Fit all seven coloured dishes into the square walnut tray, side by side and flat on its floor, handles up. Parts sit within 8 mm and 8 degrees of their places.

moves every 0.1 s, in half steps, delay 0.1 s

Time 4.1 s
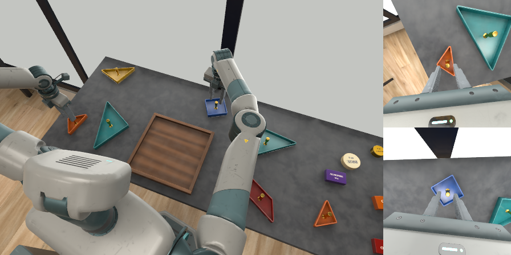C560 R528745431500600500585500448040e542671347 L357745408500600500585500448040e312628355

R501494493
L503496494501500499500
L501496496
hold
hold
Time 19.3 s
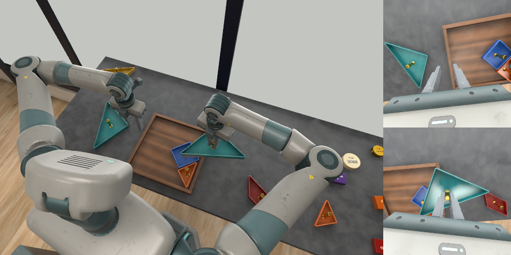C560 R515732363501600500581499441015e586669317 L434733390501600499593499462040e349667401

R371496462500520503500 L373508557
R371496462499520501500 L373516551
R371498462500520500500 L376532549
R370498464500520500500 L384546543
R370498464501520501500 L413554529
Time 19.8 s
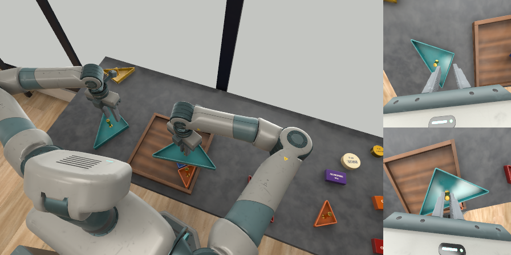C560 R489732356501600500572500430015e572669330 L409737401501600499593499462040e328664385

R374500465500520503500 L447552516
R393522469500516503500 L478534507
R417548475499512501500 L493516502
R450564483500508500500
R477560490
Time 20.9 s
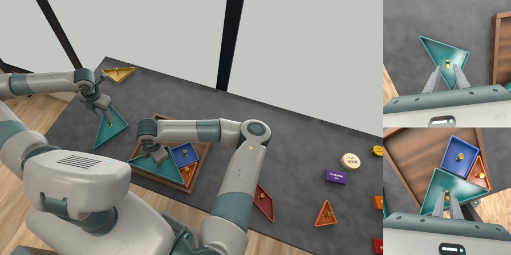C560 R464744349500600500561500421015e548679343 L400745405500600500593500462040e321663377

hold
R506496497 L504498496
hold
L504496496
L503496497
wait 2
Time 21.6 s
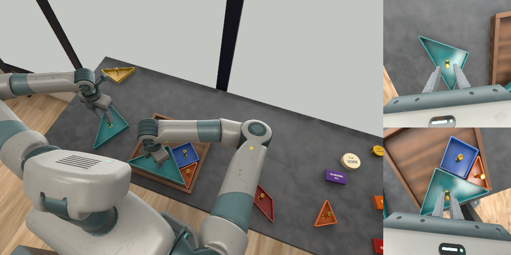C560 R464744349500600500561500421015e549679343 L400745405500600500593500462040e321663377

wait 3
R499504499 L500518497
R499512499 L500536497
R499524499 L500548497
R501532499 L500542497
R504530496 L501530496
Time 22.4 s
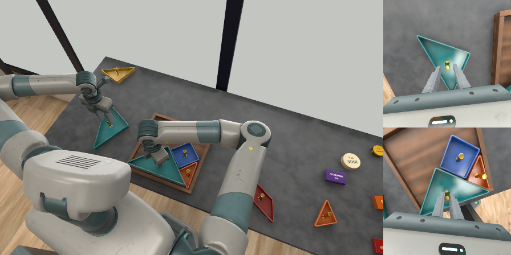C560 R464746350500600500561500421015e548681343 L400750405500600500593500462040e322665378

R507530490 L501518496
R509534487 L501510499
R511530488500500503500
hold
hold
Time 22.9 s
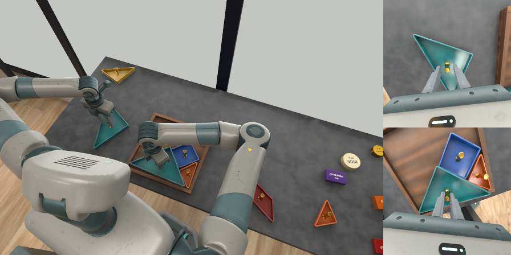C560 R465749349501600500562499421015e549682342 L400755404500600500593500462040e322666379

R508524491501500501524 L503494497501500501460
hold
R503516494
hold
R498484496 L500486497
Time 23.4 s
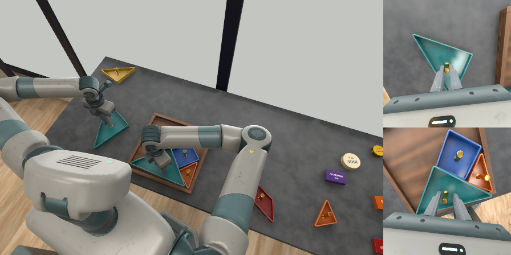C560 R466752348500600500561500421039e550685341 L401755404500600500593500462015e322666379

R500468497 L500468497
R511442494 L518444489500504500500
R531416488 L546424477500508500500
R560410479 L578420463500514500500e544500549
R592426471 L602434452500516500500e571506571
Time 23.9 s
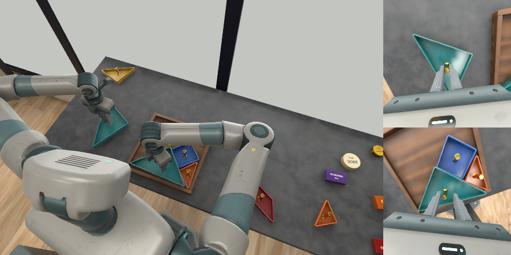C560 R467744348500600500562500421039e552679341 L403748403500600500592500461015e323665379

R615452465 L618456446500518500500
R627472460 L624476440500520500500
R631482458 L627488440500520500500
R633490457 L627496440499522499500
R631494455 L625502442499520499500
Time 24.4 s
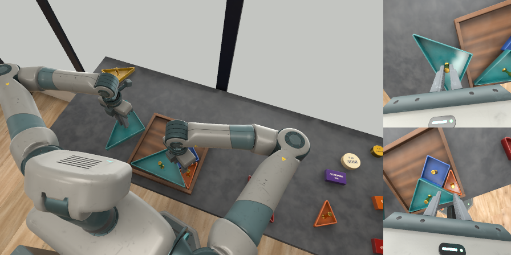C560 R490733341500600501562501421039e574672328 L427739392499600500586501449015e343668397

R633496457 L624510440499520499500e651530567
R631498458 L610518446500518500500
R631500458 L583526457501514499500
R631500458499500499500 L550524473
R630498457e574486347 L522514485
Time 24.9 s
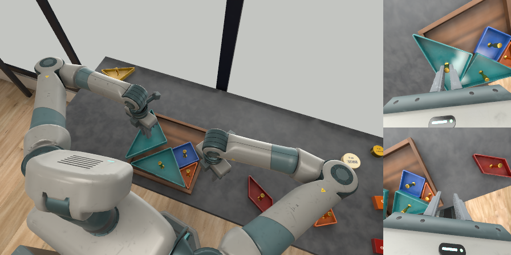C560 R519733332499600501562501421039e598670301 L451742381499600500578501437015e372675410

R630498457e563484343 L505504494
R631498458e551482345 L500498497500502500500
R633500460e541488344
R633498460e527488353
R634498458e517488358
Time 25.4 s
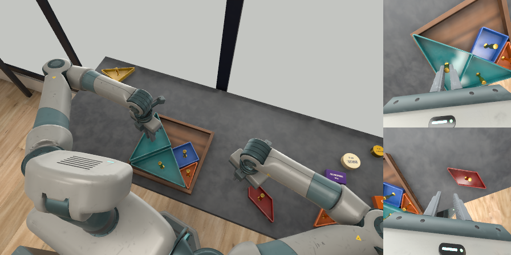C560 R547733323499600500562500421039e611667267 L454744379500600500577500436015e376677411

R631498458e508488371 L499498499
R631498458e501490378
R630498460e496488393
R631500458e492488403
R631498458
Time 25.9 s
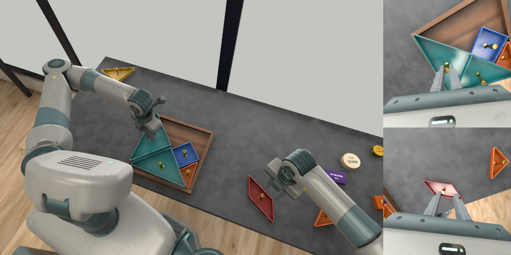C560 R576733315499600500562501421039e613664238 L454744379500600500577500436015e376677411

R631500458
R630502460
R630506460
R630512460
R627524460
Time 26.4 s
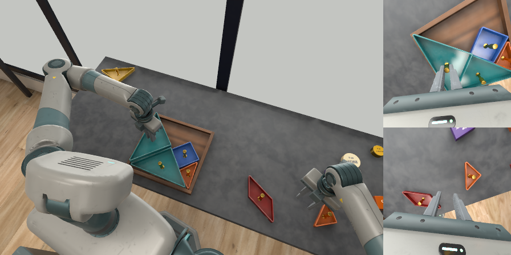C560 R604733306499600500562501421039e610663221 L454744379500600500576500436015e376677411

R622540463
R601550468
R567556478
R533546487
hold
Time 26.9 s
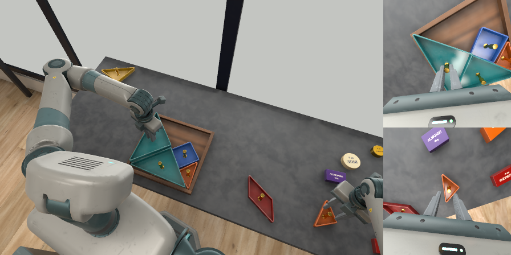C560 R629742299499600500562501421039e609664216 L454744379500600500576501436015e376677411

R500508500
hold
hold
hold
hold
